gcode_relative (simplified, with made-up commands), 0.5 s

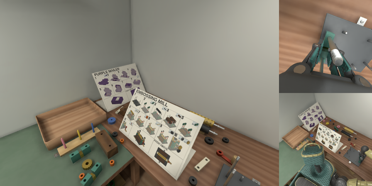R 514 -297 71, -1 0 -100, 21 98 0, 22. Base. Camera 126 49 597, 74 48 -47, 55 -84 0

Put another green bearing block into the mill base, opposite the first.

G91 G1 X0.7 Y0.5 Z4.4 A0.0 B0.0 C0.0 S34.4
